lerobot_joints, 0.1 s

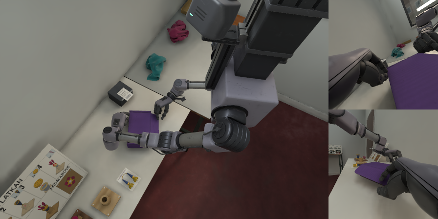R joints -29 5 110 81 -51 -53, 291 -81 48, 10 71 -70, 82 34 46, 8, tips 15 30 124, 22 63 126, 5 43 74, -11 40 66, -27 37 59. L joints 29 -9 51 66 -87 -86, 486 -44 71, -18 -59 -79, -10 81 -58, 0, tips 16 -42 122, 21 -58 125, 5 -43 69, -11 -40 61, -27 -38 55. Torso joints 556. Base. Camera 281 532 1243, -1 -49 -87, -99 -11 7
{"right_j1.pos": -28.8, "right_j2.pos": 5.4, "right_j3.pos": 110.3, "right_j4.pos": 80.7, "right_j5.pos": -50.7, "right_j6.pos": -52.6, "right_grip.pos": 9, "right_thumb_x.pos": 15.1, "right_thumb_y.pos": 29.7, "right_thumb_z.pos": 124.2, "right_index_x.pos": 21.8, "right_index_y.pos": 62.8, "right_index_z.pos": 125.8, "right_middle_x.pos": 5.0, "right_middle_y.pos": 43.3, "right_middle_z.pos": 74.2, "right_ring_x.pos": -11.3, "right_ring_y.pos": 40.4, "right_ring_z.pos": 66.2, "right_little_x.pos": -27.0, "right_little_y.pos": 37.3, "right_little_z.pos": 59.2, "left_j1.pos": 29.5, "left_j2.pos": -8.9, "left_j3.pos": 51.3, "left_j4.pos": 66.2, "left_j5.pos": -87.1, "left_j6.pos": -85.7, "left_grip.pos": 0, "left_thumb_x.pos": 15.5, "left_thumb_y.pos": -42.4, "left_thumb_z.pos": 122.4, "left_index_x.pos": 21.4, "left_index_y.pos": -57.8, "left_index_z.pos": 125.0, "left_middle_x.pos": 5.0, "left_middle_y.pos": -43.3, "left_middle_z.pos": 68.7, "left_ring_x.pos": -11.4, "left_ring_y.pos": -40.1, "left_ring_z.pos": 61.1, "left_little_x.pos": -27.2, "left_little_y.pos": -37.9, "left_little_z.pos": 55.2, "t1.pos": 556.0, "forward.pos": 0.0, "left.pos": 0.0, "turn_left.pos": 0.0}

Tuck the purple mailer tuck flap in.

{"right_j1.pos": -29.2, "right_j2.pos": 5.5, "right_j3.pos": 105.9, "right_j4.pos": 92.5, "right_j5.pos": -44.8, "right_j6.pos": -68.8, "right_grip.pos": 9, "right_thumb_x.pos": 14.9, "right_thumb_y.pos": 29.4, "right_thumb_z.pos": 124.4, "right_index_x.pos": 21.9, "right_index_y.pos": 62.6, "right_index_z.pos": 125.7, "right_middle_x.pos": 5.0, "right_middle_y.pos": 43.3, "right_middle_z.pos": 74.3, "right_ring_x.pos": -11.4, "right_ring_y.pos": 40.4, "right_ring_z.pos": 66.3, "right_little_x.pos": -27.0, "right_little_y.pos": 37.3, "right_little_z.pos": 59.3, "left_j1.pos": 29.0, "left_j2.pos": -9.0, "left_j3.pos": 51.6, "left_j4.pos": 65.5, "left_j5.pos": -87.0, "left_j6.pos": -85.7, "left_grip.pos": 0, "left_thumb_x.pos": 15.8, "left_thumb_y.pos": -42.9, "left_thumb_z.pos": 122.2, "left_index_x.pos": 20.5, "left_index_y.pos": -51.1, "left_index_z.pos": 122.7, "left_middle_x.pos": 5.0, "left_middle_y.pos": -43.3, "left_middle_z.pos": 68.5, "left_ring_x.pos": -11.4, "left_ring_y.pos": -41.1, "left_ring_z.pos": 59.9, "left_little_x.pos": -27.1, "left_little_y.pos": -38.6, "left_little_z.pos": 54.4, "t1.pos": 555.5, "forward.pos": 0.0, "left.pos": 0.1, "turn_left.pos": 0.0}
